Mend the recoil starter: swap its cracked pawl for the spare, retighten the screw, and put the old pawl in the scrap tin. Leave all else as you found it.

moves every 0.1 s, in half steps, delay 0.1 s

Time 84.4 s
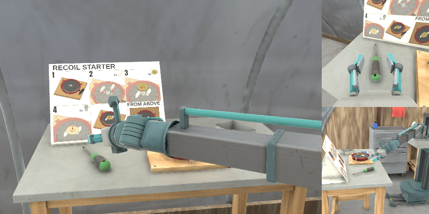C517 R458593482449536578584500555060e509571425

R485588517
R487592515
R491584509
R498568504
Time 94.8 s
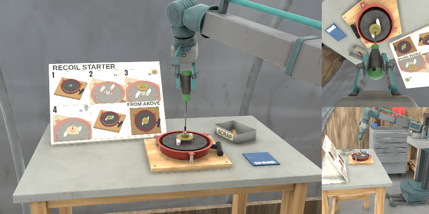C517 R522557507503595530400501506032e537508472

R506498500502332500500
R506498502502332500500
R506498504500332500500
R506498506500332500500
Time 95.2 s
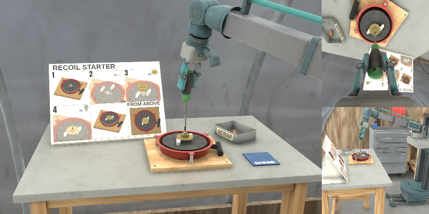C517 R522556508481595524424501435032e547508474

R504498506500332500500
R502500506500332502500
R500500506500332502500
R498500506500330502500
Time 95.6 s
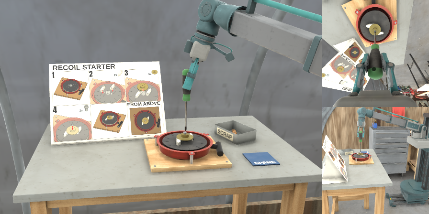C517 R523556509470595497512500401032e554508490

R498498506500330502500
R500498502502330502500
R502500498504336502500
R505500492508354503500
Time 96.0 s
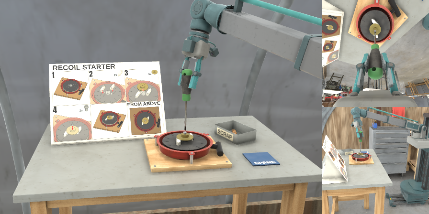C517 R523556509483595475584502446032e547507503

R507502489512380505500
R507502489510420505500
hold
hold
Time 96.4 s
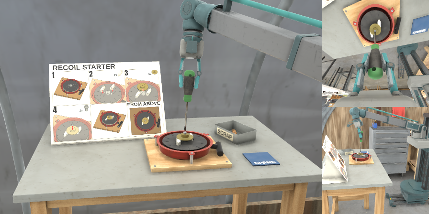C517 R524557507494596474600505496032e542507503

R500500500500494500500
hold
hold
R498502500
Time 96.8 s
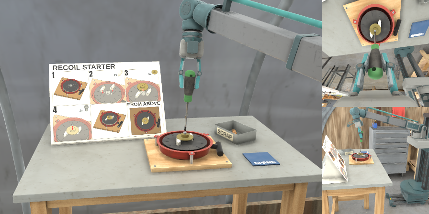C517 R524557507495596474600505499032e541507503

R498504500
R498510500
R500514500500504500500
R498512506496526498500
R493508509492556495500
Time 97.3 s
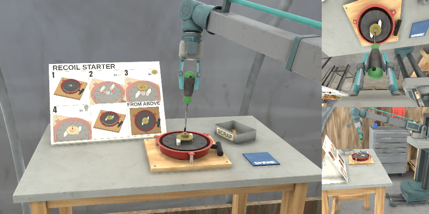C517 R524558507495596474600505498032e541509503

R493506511488596495500
R495508510490630495500
R498508506492652497500
R500508500496664500500
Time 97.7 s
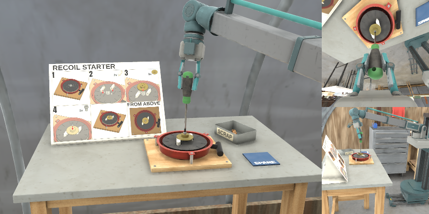C517 R523558509486595473592502460032e545509504

R502508498498668500500
R500508496498670500500
R500508496500670500500
R498508496498670500500
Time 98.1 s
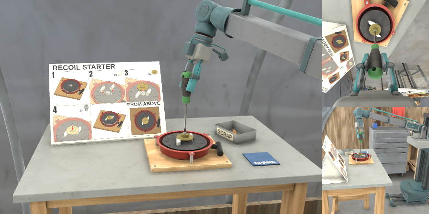C517 R523558508470595492530501405032e553510493

R498508496500670500500
R498508496500670500500
R496508498500670500500
R496508498498668500500
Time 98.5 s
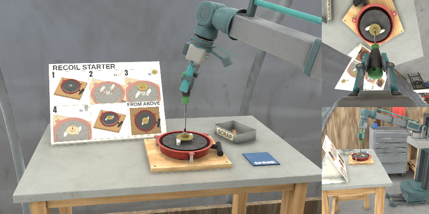C517 R522558508475595518446501416032e552510479

R496508500498668500500
R494508500498670500500
R494508502500670500500
R494508502500670500500
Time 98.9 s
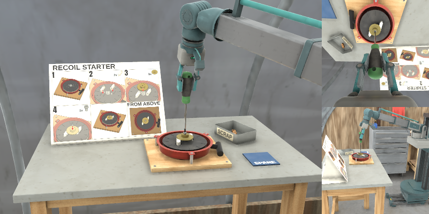C517 R522558508497595531401501488032e540510472

R496508504500670500500
R496508504500670500500
R500508502502670504500
R504508498504666506500
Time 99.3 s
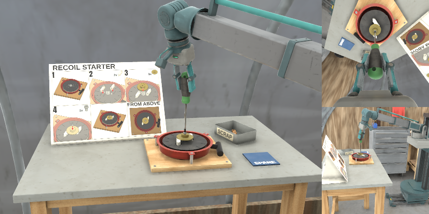C517 R521558508524595519436500577032e523510481

R509508493505648510500
R511508491507622513500
R509508491505582508500
R504508494504546506500
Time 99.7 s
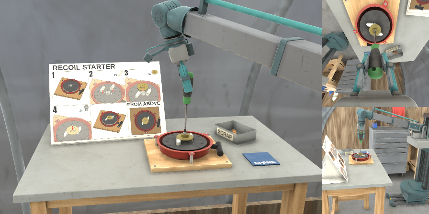C517 R522558507527596502506497600032e524509488

hold
hold
hold
hold
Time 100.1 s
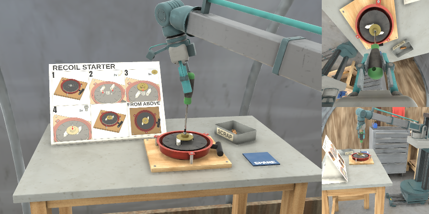C517 R523558506526597499519496598032e524509489

R500496502
R500488502500496500500
R496484506496472496500
R491484507495442492500
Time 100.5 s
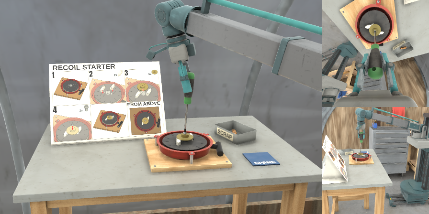C517 R523558507526597499516496599032e524508489

R489490509493402489500
R489498509493372489500
R494500506497350492500
R498500500498338496500
